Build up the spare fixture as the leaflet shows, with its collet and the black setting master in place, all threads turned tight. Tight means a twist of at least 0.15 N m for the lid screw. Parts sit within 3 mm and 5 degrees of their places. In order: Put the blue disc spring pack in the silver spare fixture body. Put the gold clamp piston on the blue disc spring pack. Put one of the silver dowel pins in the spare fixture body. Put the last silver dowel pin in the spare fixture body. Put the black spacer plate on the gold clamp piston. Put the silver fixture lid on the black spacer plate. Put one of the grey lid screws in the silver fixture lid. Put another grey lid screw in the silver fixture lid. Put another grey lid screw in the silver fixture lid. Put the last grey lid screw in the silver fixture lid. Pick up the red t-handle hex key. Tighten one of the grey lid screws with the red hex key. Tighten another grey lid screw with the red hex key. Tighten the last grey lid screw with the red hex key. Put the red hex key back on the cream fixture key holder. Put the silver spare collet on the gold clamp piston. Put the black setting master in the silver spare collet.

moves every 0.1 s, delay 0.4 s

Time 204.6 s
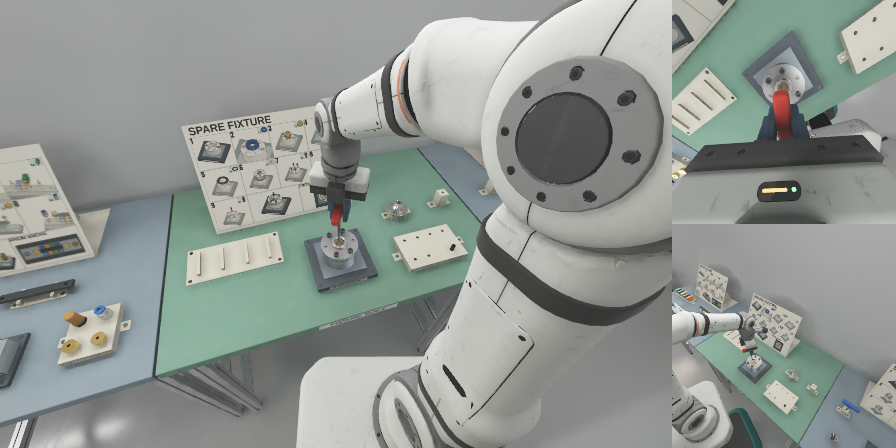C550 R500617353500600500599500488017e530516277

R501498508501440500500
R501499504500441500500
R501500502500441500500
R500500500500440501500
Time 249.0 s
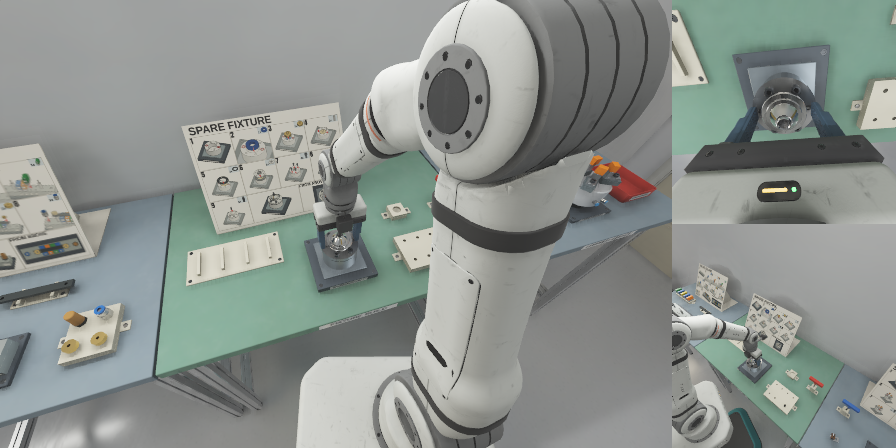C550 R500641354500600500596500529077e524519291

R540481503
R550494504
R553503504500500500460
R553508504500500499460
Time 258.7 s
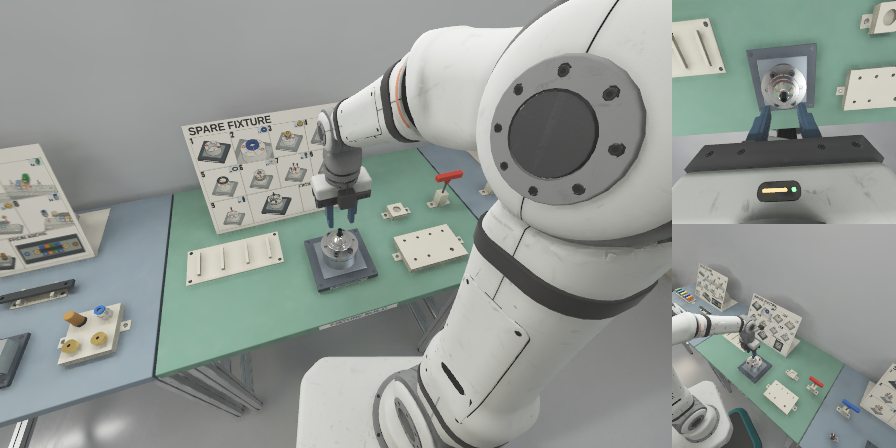C550 R501619351500600501596500530042e530516277

R501498498
hold
hold
hold
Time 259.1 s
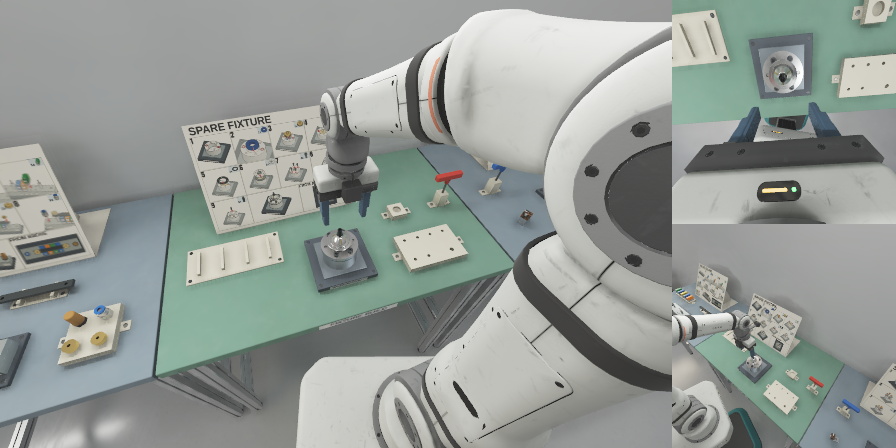C550 R503611346500600501596500530070e534515268

hold
hold
hold
hold
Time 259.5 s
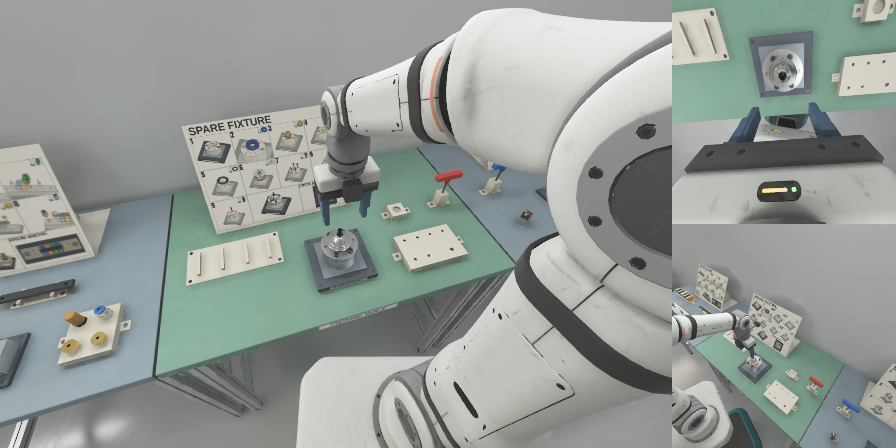C550 R503610346500600500596500530070e534515267

hold
hold
hold
hold
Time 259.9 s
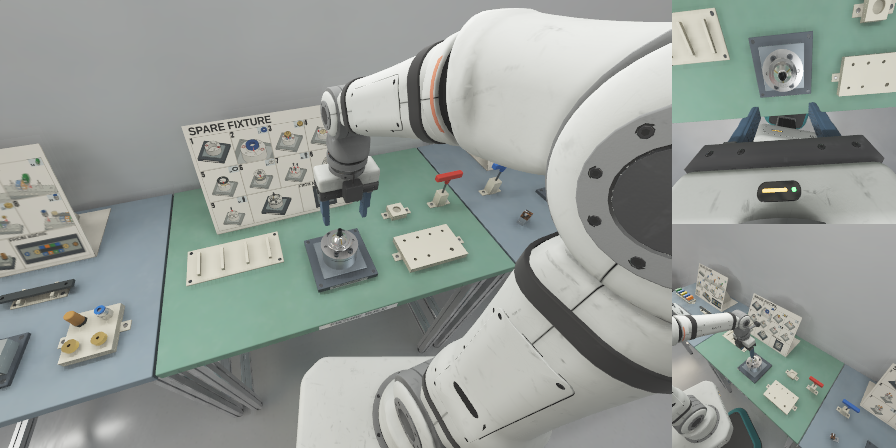C550 R503610346500600500596500530070e534515267

hold
hold
hold
hold
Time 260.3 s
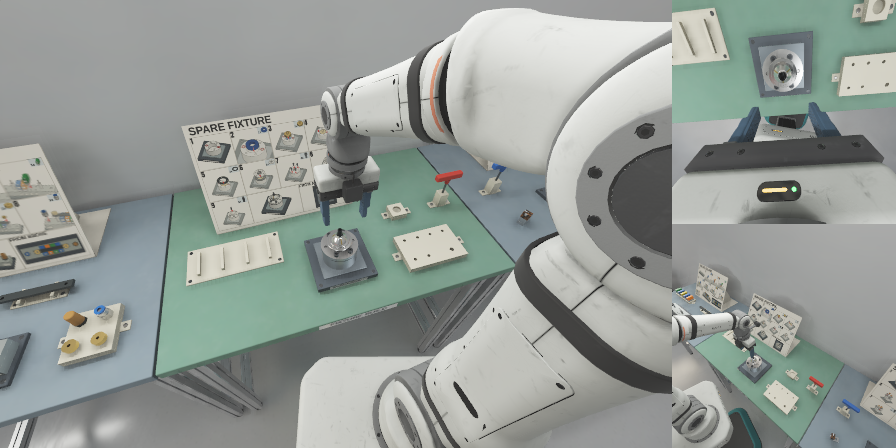C550 R503611346500600500596500530070e534515267

done
